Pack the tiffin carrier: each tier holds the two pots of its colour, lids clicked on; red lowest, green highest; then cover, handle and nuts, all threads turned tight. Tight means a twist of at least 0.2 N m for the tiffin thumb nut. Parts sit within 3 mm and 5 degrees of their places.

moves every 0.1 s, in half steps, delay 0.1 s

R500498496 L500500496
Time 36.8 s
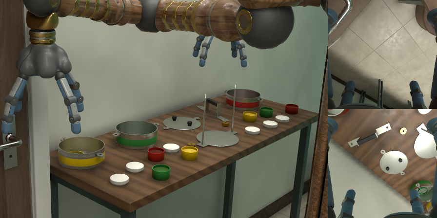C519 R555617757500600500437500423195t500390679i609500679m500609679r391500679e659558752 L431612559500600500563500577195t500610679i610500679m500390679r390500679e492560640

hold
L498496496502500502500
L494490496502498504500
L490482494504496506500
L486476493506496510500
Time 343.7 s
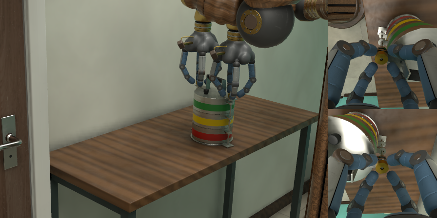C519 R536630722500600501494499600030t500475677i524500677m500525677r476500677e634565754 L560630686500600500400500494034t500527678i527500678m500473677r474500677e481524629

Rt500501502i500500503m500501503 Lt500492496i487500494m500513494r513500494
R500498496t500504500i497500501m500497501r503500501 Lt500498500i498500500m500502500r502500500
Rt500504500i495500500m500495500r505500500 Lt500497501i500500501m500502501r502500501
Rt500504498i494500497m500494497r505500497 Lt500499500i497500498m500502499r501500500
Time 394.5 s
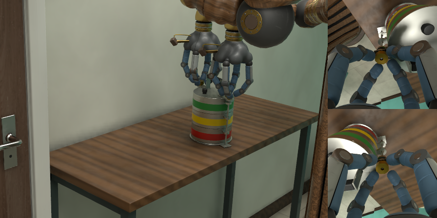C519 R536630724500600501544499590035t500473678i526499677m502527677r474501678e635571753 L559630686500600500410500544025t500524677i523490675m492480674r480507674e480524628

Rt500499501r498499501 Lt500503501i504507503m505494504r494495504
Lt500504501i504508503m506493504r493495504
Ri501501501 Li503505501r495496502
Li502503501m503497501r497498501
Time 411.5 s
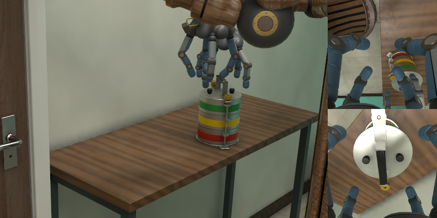C519 R553622702500600500420500561169t500405679i595500679m500594679r406500679e643562754 L535601640500600500400500497069t500545679i545500679m500456678r456500679e454515578

hold
hold
R500502496
R500512496
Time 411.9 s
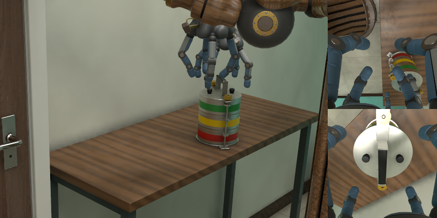C519 R553622702500600500417500556169t500405679i595500679m500594679r406500679e643562754 L535601640500600500400500497069t500545679i545500679m500456678r456500679e454515578

R502526496
R502544496500502500500
R500558496e502526496
R500558496502502500500e500526496
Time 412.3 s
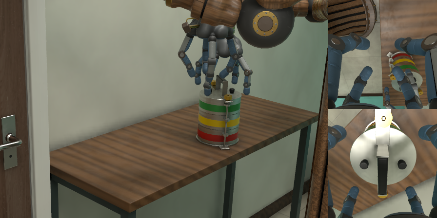C519 R553630702500600499418500557169t500405679i595500679m500594679r406500679e643566754 L535601640500600500400500497069t500545679i545500679m500456678r456500679e454515578

R500548496502502500500t500505500i499500500m500498500r501500500
R500534496t500511500i493500500m500493500r507500500
R502522496t500513500i489500500m500489500r510500500
R502510496i489500500m500489500r510500500
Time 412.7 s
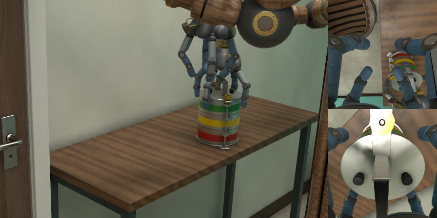C519 R553640702500600500418500558157t500413679i591500679m500590679r410500679e644571753 L535601640500600500400500497069t500545679i545500679m500456678r456500679e454515578

Ri489500500m500489500r510500500
Rt500502500i489500500m500489500r511500500
Rt500503500i489500500m500501500r511500500
Rt500506500i501500500r499500500
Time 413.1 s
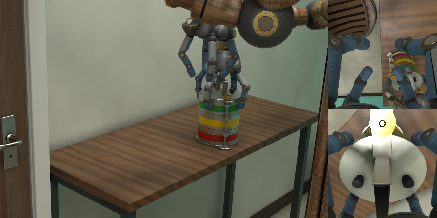C519 R553641702500600500418500558142t500420679i579500679m500582679r421500679e644572752 L535601640500600500400500497069t500545679i545500679m500456678r456500679e454515578

Rt500508500
Rt500508500
R500498498500502500500t500503500i487500500m500487500r514500500
R500498498500508500500t500517498i465500496m500464497r535500496
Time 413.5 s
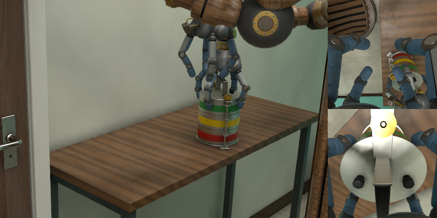C519 R553641702500600500418500558139t500425679i580500679m500584679r419500679e644572752 L535601640500600500400500497069t500545679i545500679m500456678r456500679e454515578

R500498498500516500500t500532494i447500488m500445489r553500488
R500498498500524500500t500536493i444502485m498443487r555499486
R500498496500530500500i443505485m495444487r553497486
R498498496500536500500i443507485m492445487r552495486
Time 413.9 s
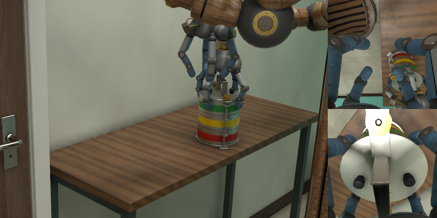C519 R553641702500600500425500566135t500426679i579496679m504580679r424502679e644573752 L535601640500600500400500497069t500545679i545500679m500456678r456500679e454515578

R500498496500540500500t500535493i443507485m493444487e498510498
R500498498500542500500m493444487
R502498498500542500500
R502498498500542500500
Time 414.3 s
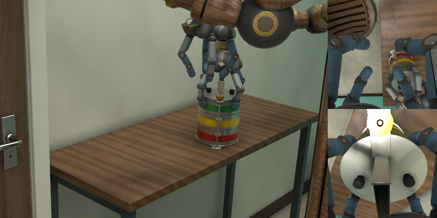C519 R553641702500600500448500585135t500426679i578498679m503580679r424502679e644577751 L535601640500600500400500496069t500545679i545500679m500456678r456500679e454516578

R502498496500542500500i444507485m493444487r553495486
R500498498500540500500
R500498498500540500500i444508485m492444487r553494486
R500498498500538500500
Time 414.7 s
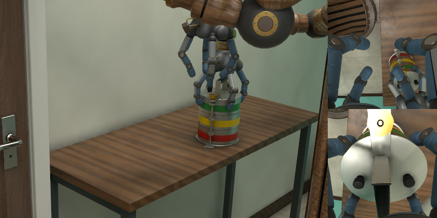C519 R553641702500600500469500595135t500426679i578498679m502580679r424501679e645580750 L535601640500600500400500497069t500545679i545500679m500456678r456500679e454515578

R500498496500534500500e498508498
R502498496500530500500
R502498498500526500500t500526496i457504492m496457493r542496492
R500498498500518500500t500509500i485502500m498485500r515498500
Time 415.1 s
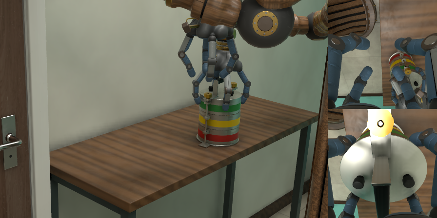C519 R553641702500600500489500599135t500426679i578498679m502581679r423501679e645581750 L535601640500600500400500497069t500545679i545500679m500456678r456500679e454515578

Rt500499500i500501500m499500500r499499500
Rt500499500i501501500m499501500r499500500
Rt500499500i501501500m499501500r499500500
Rt500499500i501501500m499502500r499500500
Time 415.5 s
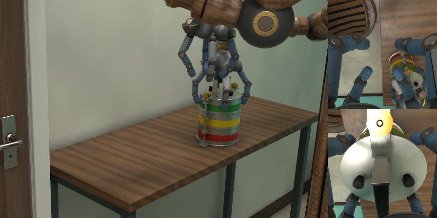C519 R553641702500600500493500600140t500423679i580498679m502583679r421501679e645582749 L535601640500600500400500497069t500545679i545500679m500456678r456500679e454515578

Rt500493500i505501500m499505500r495499500
Rt500486500i512502500m499512500r488499500
Rt500486500i512501500r488499500
Rt500492500i506501500m499506500r493499500
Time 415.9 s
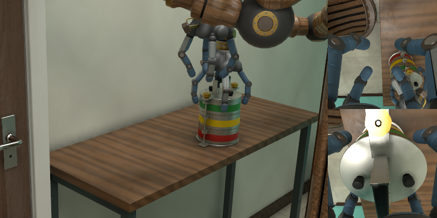C519 R553641702500600500495500600158t500413679i588499679m501591679r413501679e645583749 L535601640500600500400500497069t500545679i545500679m500456678r456500679e454515578

Rt500498500m499500500
Rm500497500
Rm500497500
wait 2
R502484498e494468510 L490494494
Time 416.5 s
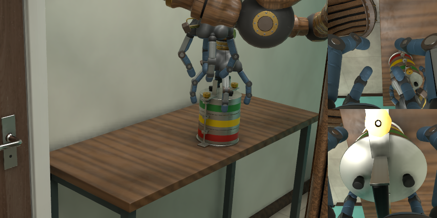C519 R553641702500600500495500600163t500409679i591500679m500591679r409500679e645583749 L535601640500600500400500497069t500545679i545500679m500456678r456500679e454515578

R502466498e491438518 L478492491
R504444498e493438516 L457504486
R510430504500498500500e506452512 L441522480
R531422525500488500500 L435534481
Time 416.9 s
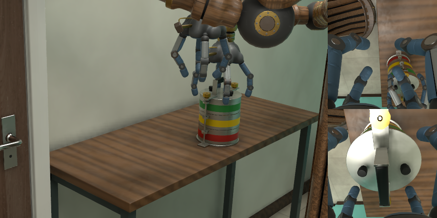C519 R554632702500600500495500600163t500409679i591500679m500591679r409500679e644573752 L528602638500600500400500497069t500545679i545500679m500456678r456500679e452516571

R554422546500476500500 L443540484
R570424559500466500500 L466536489
R577426565500462498500 L484526495
R579428565500460498500 L494514496
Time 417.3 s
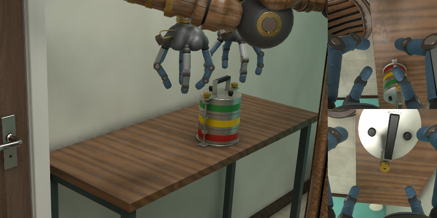C519 R568613715499600500471500596163t500409679i591500679m500591679r409500679e665560750 L517611636501600500400501497069t500545679i545500679m500456678r456500679e448524559

R575432563500460498500e589452472
R570442559500468498500e591416468
R562452554500480498500e585394463 Le500496500
R548468538502490498500e557428470
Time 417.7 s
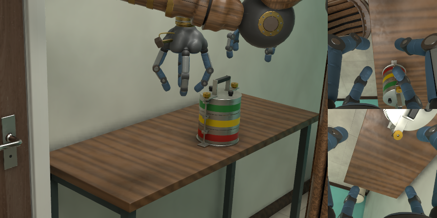C519 R582602727500600500450500587163t500409679i591500679m500591679r409500679e681550745 L517612636500600500400500497069t500545679i545500679m500456678r456500679e448525559

R531484525e531478483
R514498511e512498494
hold
R500498496500500500500
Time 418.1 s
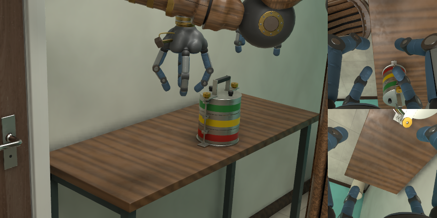C519 R588599732500600500447500585163t500409679i591500679m500591679r409500679e691541740 L517612636500600500400500496069t500545679i545500679m500456678r456500679e448524559

R500496496
hold
hold
hold
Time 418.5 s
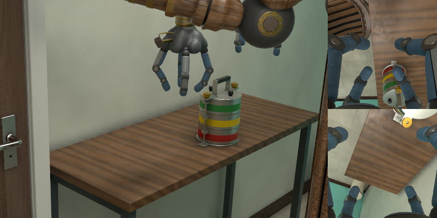C519 R588599732500600500447500585163t500409679i591500679m500591679r409500679e691541740 L517611636500600500400500497069t500545679i545500679m500456678r456500679e448524559

hold
hold
hold
hold
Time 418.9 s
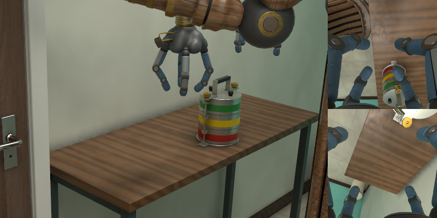C519 R588599732500600500447500585163t500409679i591500679m500591679r409500679e691541740 L516612636500600500400500497069t500545679i545500679m500456678r456500679e448524559

hold
hold
hold
hold
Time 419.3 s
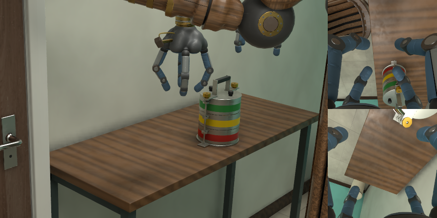C519 R588599732500600500447500585163t500409679i591500679m500591679r409500679e691541740 L517612636500600500400500497069t500545679i545500679m500456678r456500679e448524559

done
